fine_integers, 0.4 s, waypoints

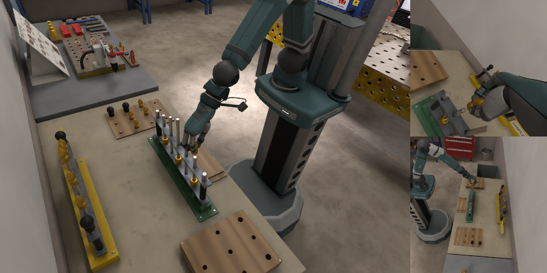R 570 113 254, 5 -1 -100, 97 22 5, 10, tips 14 34 124, 23 59 125, 6 60 125. Base. Camera 881 586 837, -43 -59 -69, -83 55 5
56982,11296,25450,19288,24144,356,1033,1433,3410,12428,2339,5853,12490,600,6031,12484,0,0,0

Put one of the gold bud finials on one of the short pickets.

56901,11453,24516,19286,24169,393,0,1504,4174,12227,2265,5461,12360,592,5627,12295,-3,0,0
